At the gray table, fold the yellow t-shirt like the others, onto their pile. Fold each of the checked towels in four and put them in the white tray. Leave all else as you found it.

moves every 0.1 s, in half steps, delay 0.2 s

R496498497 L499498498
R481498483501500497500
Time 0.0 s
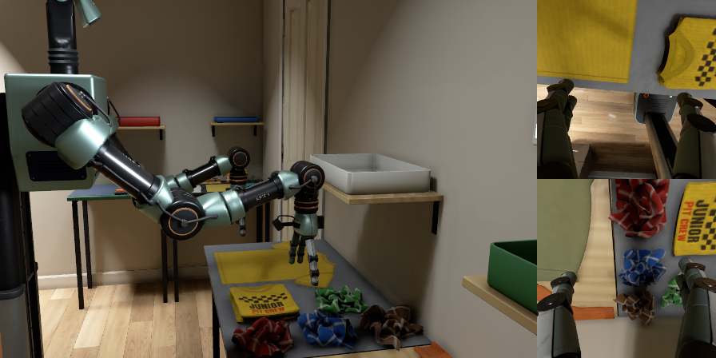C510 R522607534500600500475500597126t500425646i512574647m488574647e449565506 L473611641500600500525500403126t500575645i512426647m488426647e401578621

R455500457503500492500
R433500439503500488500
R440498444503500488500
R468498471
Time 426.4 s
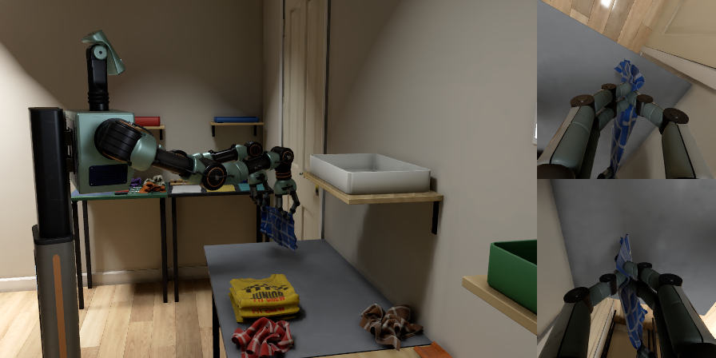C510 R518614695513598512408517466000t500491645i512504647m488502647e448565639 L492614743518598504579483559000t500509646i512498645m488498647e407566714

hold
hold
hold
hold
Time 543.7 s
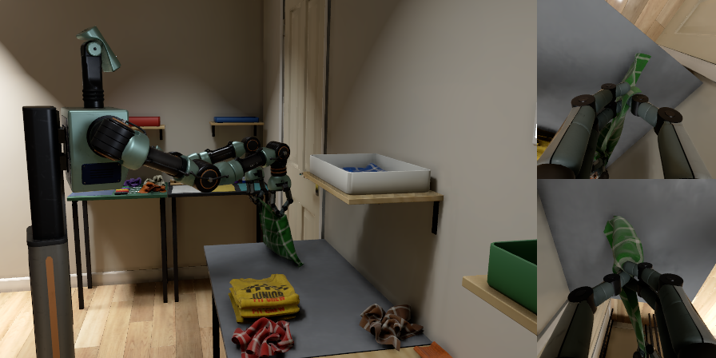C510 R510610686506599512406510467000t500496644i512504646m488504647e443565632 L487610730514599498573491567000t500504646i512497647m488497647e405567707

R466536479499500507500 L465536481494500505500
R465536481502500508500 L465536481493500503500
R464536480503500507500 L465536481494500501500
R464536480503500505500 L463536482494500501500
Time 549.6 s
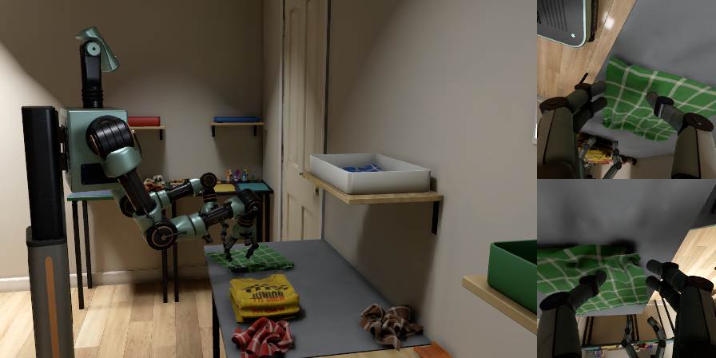C510 R473643661483593533406494466051t500466646i512533647m488533646e413605606 L446643714518593467575509566050t500534645i512467647m488467647e365606698

R554486521482498491500 L552484526519508507500
R554488521482498491500 L552486526519508507500
R553486519483500488500 L550486527520508506500
R552486517483500488500 L548486526520508506500
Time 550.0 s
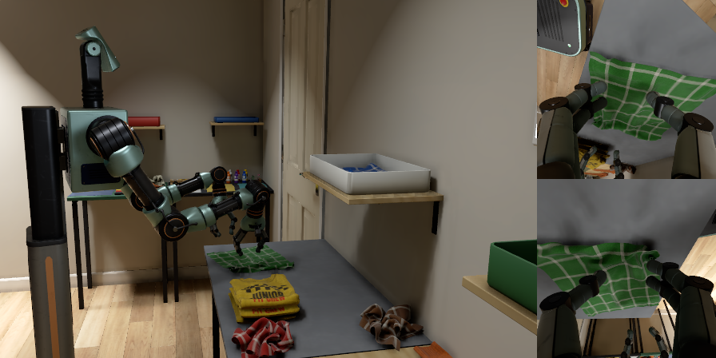C510 R483639664488596524406496466051t500466646i512533647m488533646e421600611 L455639719512596476578506563050t500534645i512467647m488467647e375600700

R552486517483498488500 L548484526521508508500
R551486518483498488500 L548484526520508506500
R532492511 L529490515512506503500
R511494504 L509496505
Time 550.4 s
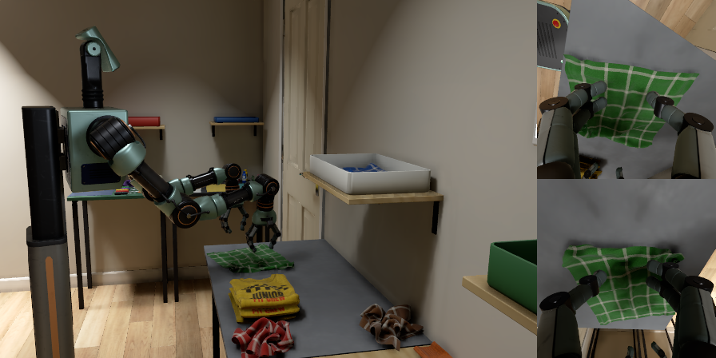C510 R495637668495599511406499465051t500466646i512533647m488533646e429592619 L466637725506599489581501558050t500534645i512467647m488467647e387592701

hold
hold
hold
hold
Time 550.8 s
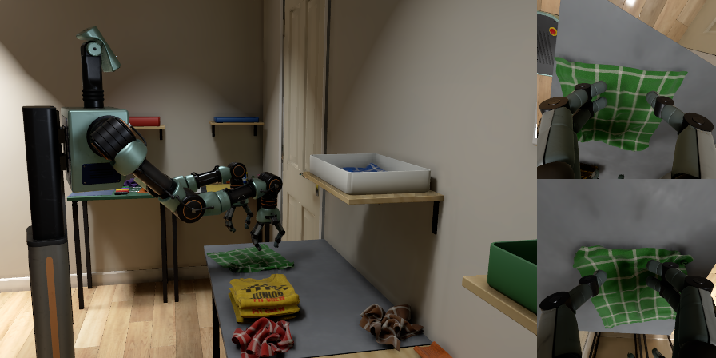C510 R498636669497600509406500466051t500466646i512533647m488533646e432588621 L468636727505600493582500557050t500534645i512467647m488467647e391588702

R500500500 L500500500
hold
hold
L497498499
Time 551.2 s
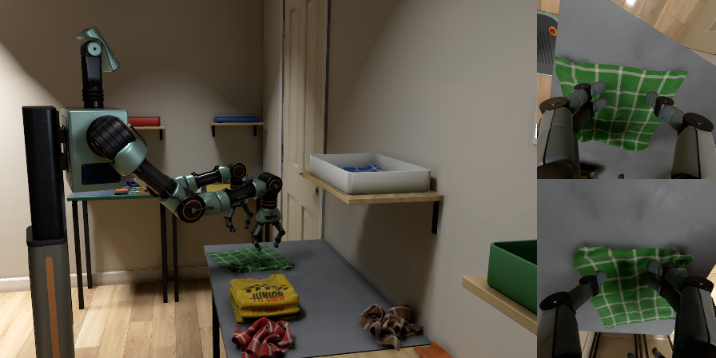C510 R498636669497600509406500466051t500466646i512533647m488533646e432588621 L468636727505600493582500557050t500534645i512467647m488467647e391588702

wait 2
L497510493
L495522485
L495530480499502503500
L496528482
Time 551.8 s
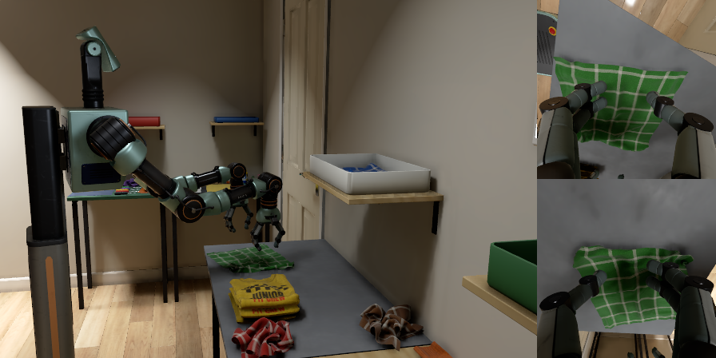C510 R498636669497600509406500466051t500466646i512533647m488533646e432588621 L468637726505600493582500557050t500534645i512467647m488467647e391588702

L496528486
L495532489
L497534493
L498532496501500502500
